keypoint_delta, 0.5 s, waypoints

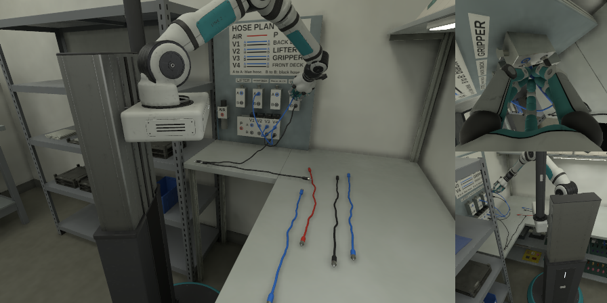R 336 205 1256, -13 63 76, -60 56 -57, 12, tips 0 -13 146, 13 -4 147, 8 13 147, -8 12 147, -13 -4 147. Base. Camera 530, -1 37 93, 100 2 0

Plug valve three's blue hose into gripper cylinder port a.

R472527480552446522566440549t500500500i500500500m485487488r513500496l500500500 B500500500
